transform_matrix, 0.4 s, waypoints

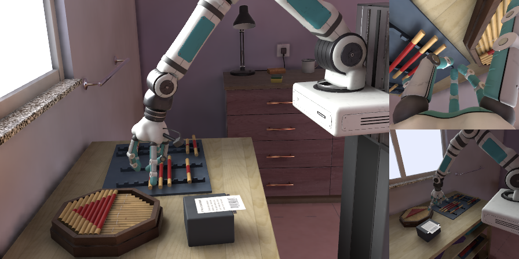R 658 46 95, 28 -5 -96, 95 -12 28, 15, tips 0 -15 145, 111 -37 130, 10 13 146, -9 13 146, -108 -35 134. Base. Camera 649 1249 588, -11 -94 -31, -99 13 -4
matrix: 0.124 0.952 0.280 0.658 0.992 -0.115 -0.045 0.046 -0.011 0.283 -0.959 0.095; gripper: 0.015; thumb: 0.000 -0.015 0.145; index: 0.111 -0.037 0.130; middle: 0.010 0.013 0.146; ring: -0.009 0.013 0.146; little: -0.108 -0.035 0.134
base: 0.000 0.000 0.000

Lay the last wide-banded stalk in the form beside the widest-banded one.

matrix: 0.092 0.974 0.205 0.585 0.996 -0.090 -0.022 -0.067 -0.003 0.207 -0.978 0.079; gripper: 0.018; thumb: 0.000 -0.017 0.147; index: 0.113 -0.037 0.129; middle: 0.010 0.014 0.147; ring: -0.010 0.014 0.147; little: -0.113 -0.037 0.128
